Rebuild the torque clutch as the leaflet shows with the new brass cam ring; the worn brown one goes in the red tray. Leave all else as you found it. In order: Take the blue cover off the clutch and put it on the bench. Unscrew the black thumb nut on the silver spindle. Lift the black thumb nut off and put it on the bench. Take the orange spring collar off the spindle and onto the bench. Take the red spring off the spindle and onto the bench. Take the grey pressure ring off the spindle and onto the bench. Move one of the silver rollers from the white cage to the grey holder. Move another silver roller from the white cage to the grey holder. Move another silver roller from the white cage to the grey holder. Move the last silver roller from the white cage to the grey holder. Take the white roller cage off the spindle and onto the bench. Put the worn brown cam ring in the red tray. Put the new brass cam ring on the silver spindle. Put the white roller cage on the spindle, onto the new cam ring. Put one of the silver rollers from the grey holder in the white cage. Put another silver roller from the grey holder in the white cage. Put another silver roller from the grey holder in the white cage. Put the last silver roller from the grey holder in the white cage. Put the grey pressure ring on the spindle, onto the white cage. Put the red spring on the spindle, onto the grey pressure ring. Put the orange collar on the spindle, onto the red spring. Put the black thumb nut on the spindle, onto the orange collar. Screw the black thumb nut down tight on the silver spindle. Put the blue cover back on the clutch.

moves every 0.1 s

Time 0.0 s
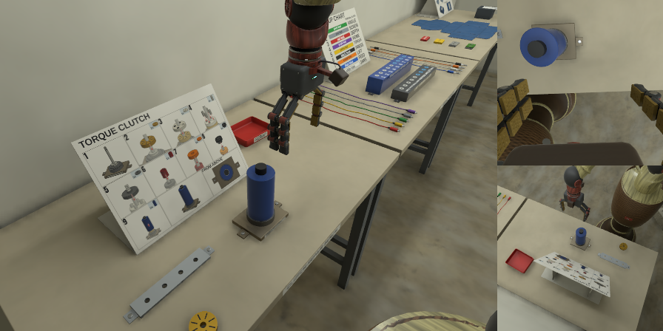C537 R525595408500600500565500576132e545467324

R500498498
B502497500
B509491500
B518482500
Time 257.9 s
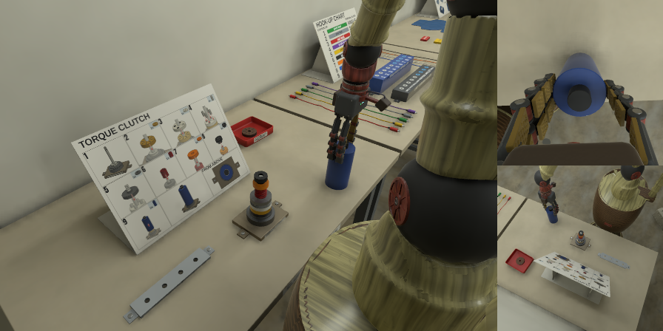C537 R562625440500600500565500576067e558475374

hold
hold
R500498499500500500490
hold
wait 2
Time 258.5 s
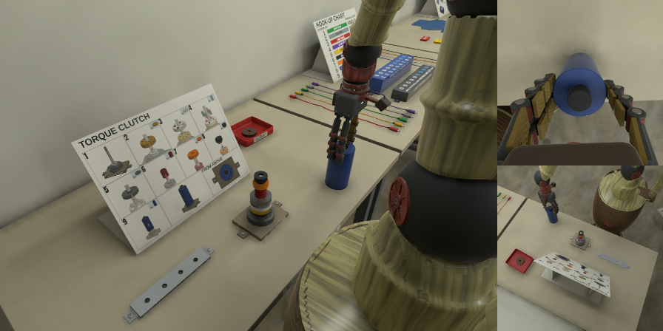C537 R562625440500600500565501576067e558475374

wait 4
R500498498
hold
hold
R500491498
R499483498
R495471496
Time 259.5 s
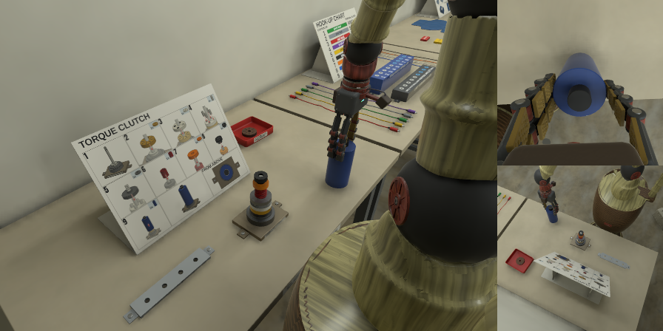C537 R562622440500600500565500576067e558473372

R489463491
R479459485
R470460480
R465463477
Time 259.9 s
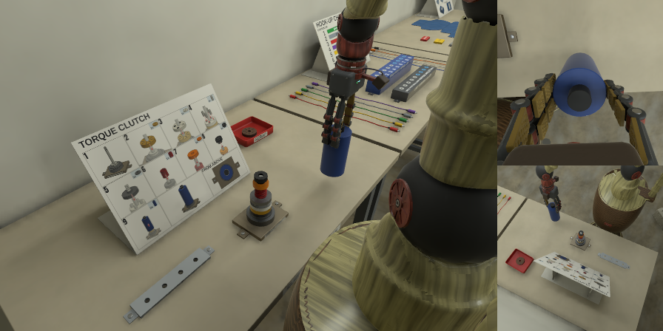C537 R554607434500600501565500576067e554465359

R463466476
R462470475
R461472474
R459473473
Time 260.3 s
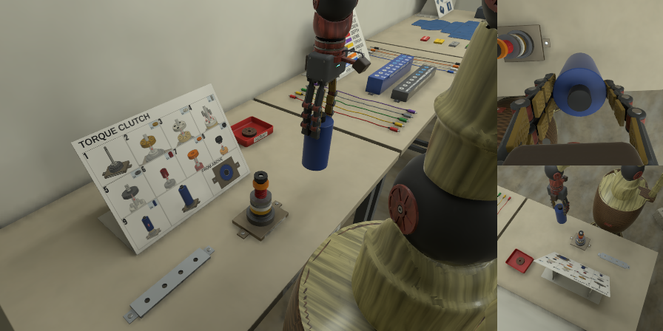C537 R538595424501600501565499576067e550458344

R458474473
R458476472
R458478472
R457480472
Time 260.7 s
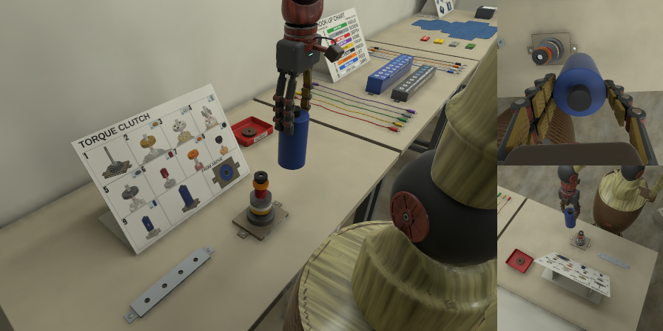C537 R521585413501600501565499576067e548455332

R458484472
R464492476
R472499482
R484506489
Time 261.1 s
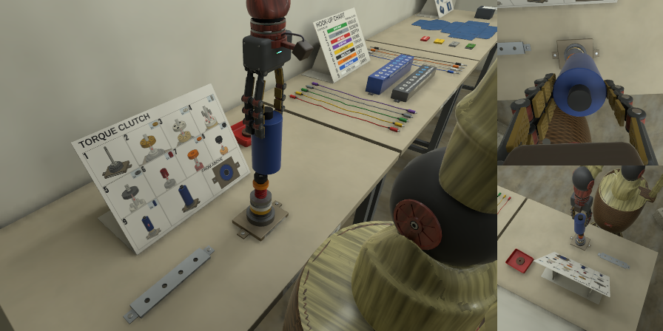C537 R505582403501600501565499576067e547454327

R493509495
R499507498
hold
hold
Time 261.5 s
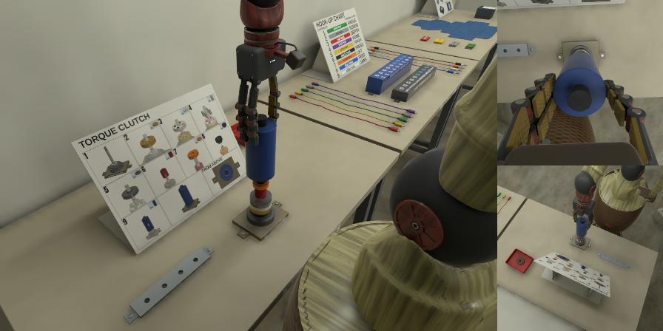C537 R503585402500600500565500576067e546454329

hold
hold
R500498500
R500501500
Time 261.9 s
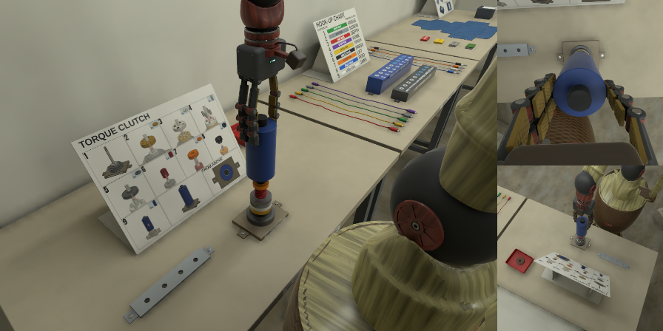C537 R503585402500600500565500576067e546454329

R501506500
R501515500
R501526500
R501534499
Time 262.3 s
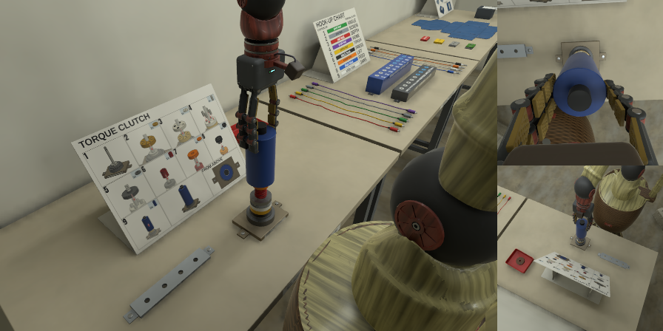C537 R503591402500600500565500576067e544456333

R501538499
R501537500
R502537499
R502532499
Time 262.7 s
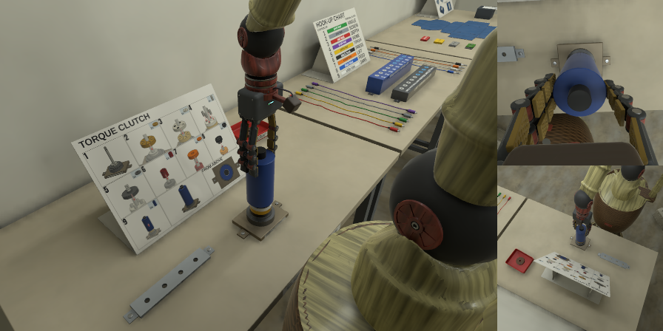C537 R503608402500600499565500576067e538461343

R501524499
R501515499
R501508500
R501504499
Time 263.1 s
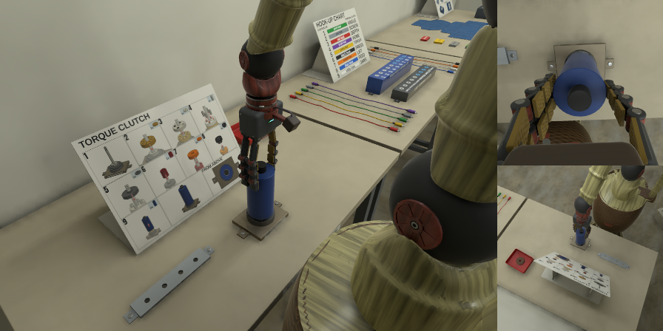C537 R504617402500600500565500576067e535464348

R500503499
R500503499
hold
hold
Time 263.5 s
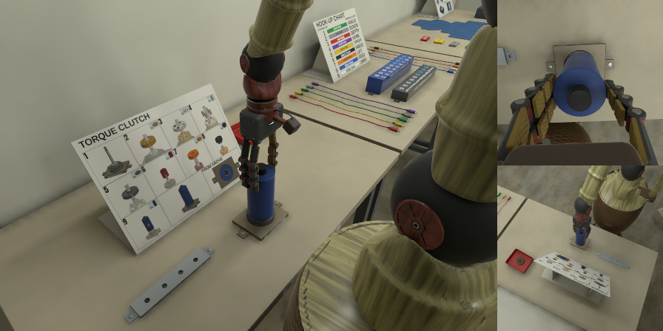C537 R504618402500600500565500576067e535465349

R500498499
R500497499
R500496499
hold
hold
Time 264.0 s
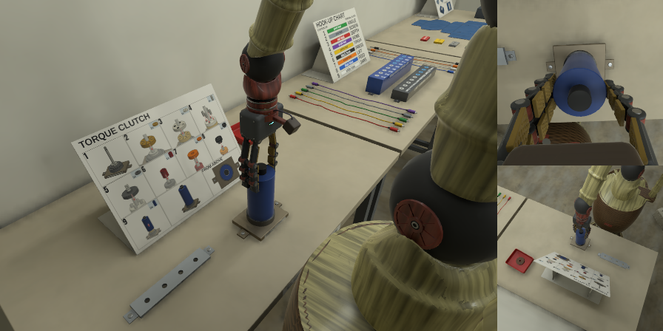C537 R504618402500600500565500576067e535464348

R500497499500500500507
R500498499500500500514
R500498499500500500510
hold
hold
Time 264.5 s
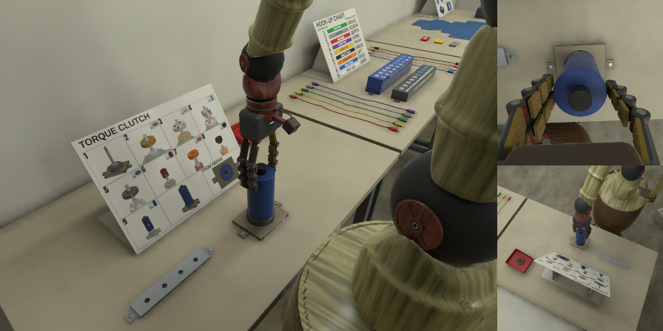C537 R503618402500600500565500576077e535464349

hold
hold
R501498499500500500540
R501493499500500500540
R501486499500500500540
